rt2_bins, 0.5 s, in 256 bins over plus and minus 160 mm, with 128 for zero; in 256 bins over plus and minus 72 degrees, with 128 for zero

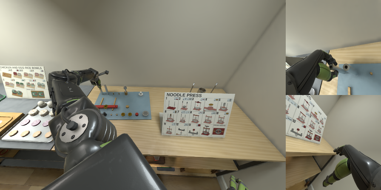R 367 -134 72, 58 0 -81, 81 -1 58, 96, tips 15 -12 123, 21 106 124, 4 106 125, -13 107 122, -28 104 102. L 199 864 104, 0 0 -100, -14 -99 0, 14, tips 15 -32 125, 24 -62 126, 6 -61 126, -10 -40 66, -21 -39 59. Base. Head 51 43. Camera 72 68 647, 46 57 -68, 78 -63 0

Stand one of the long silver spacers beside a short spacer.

0 128 128 128 128 128 128 0 128 128 128 128 128 128 128 128 128 128 128 128 128 128 128 128 128 128 128 128 128 255 129 120 125 127 133 126 128 130 126 128 128 124 128 128 126 128 128 128 128 128
